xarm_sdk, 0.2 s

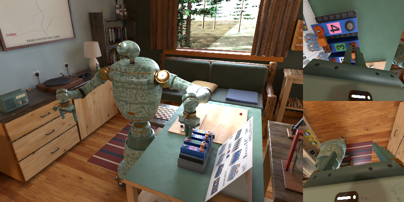R 376 -430 48, -9 -1 -100, 0 -100 1, 110. L 452 502 155, 0 1 -100, -43 -90 -1, 12. Base. Camera 1414 668 802, -85 -34 -41, -36 93 -2
right.set_servo_cartesian([376.0, -430.1, 48.4, 179.7, 5.3, 0.1])
right.set_gripper_position(850)
left.set_servo_cartesian([452.0, 502.2, 155.4, -179.4, 0.1, -25.8])
left.set_gripper_position(94)
base.move(0.0, 0.0, 0.0)

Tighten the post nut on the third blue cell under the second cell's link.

right.set_servo_cartesian([376.0, -430.1, 48.4, 179.7, 5.4, 0.0])
left.set_servo_cartesian([452.3, 502.0, 156.5, -179.7, -0.1, 0.2])
left.set_gripper_position(117)
